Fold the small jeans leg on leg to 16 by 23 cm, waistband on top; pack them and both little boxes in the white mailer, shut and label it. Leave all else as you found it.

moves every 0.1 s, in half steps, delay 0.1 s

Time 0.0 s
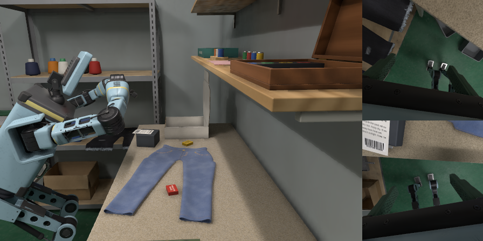C516 R422599584501600500532500405110e429579515 L396613689500600500533500406110e331591711

hold
E490501
E466504
E433508
E401511
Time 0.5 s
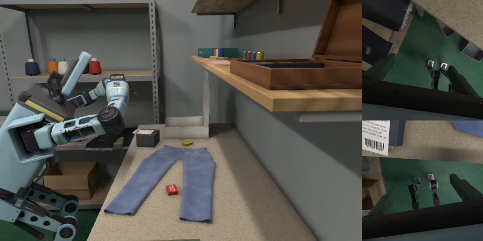C516 R422599584501600500532500405110e429579515 L396613689500600500533500406110e331591711

E379513
E372514
E381513
E405511
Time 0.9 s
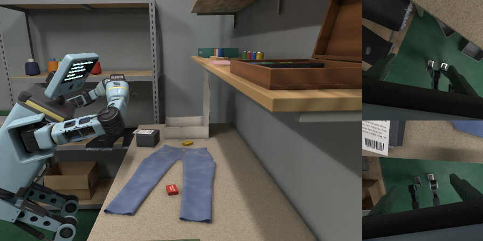C516 R422599584501600500532500405110e429579515 L396613689500600500533500406110e331591711

E441507
hold
hold
hold
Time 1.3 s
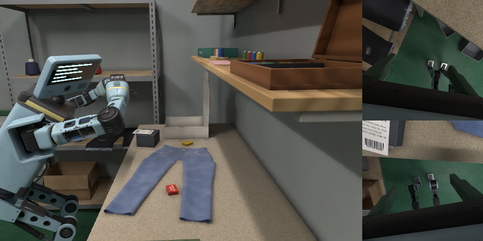C516 R422599584501600500532500405110e429579515 L396613689500600500533500406110e331591711

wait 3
E501501
E512516
E534544
E558575
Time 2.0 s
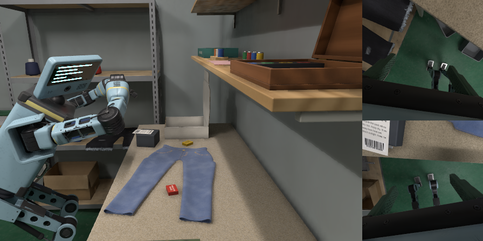C516 R422599584501600500532500405110e429579515 L396613689500600500533500406110e331591711

E573595
E573595
E556573
hold
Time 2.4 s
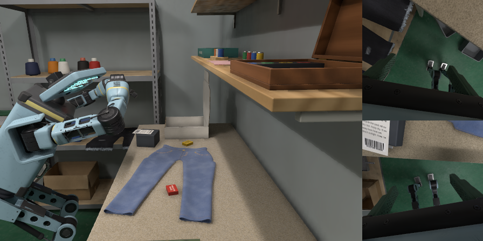C516 R422599584501600500532500405110e429579515 L396613689500600500533500406110e331591711

hold
hold
hold
hold
hold
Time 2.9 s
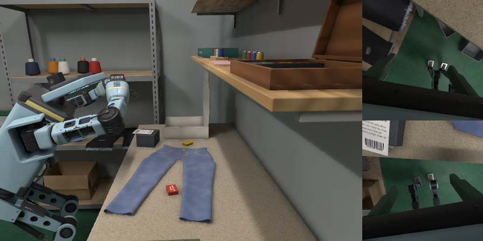C516 R422599584501600500532500405110e429579515 L396613689500600500533500406110e331591711

hold
E494500
E474499
E443497
E409496
E382494
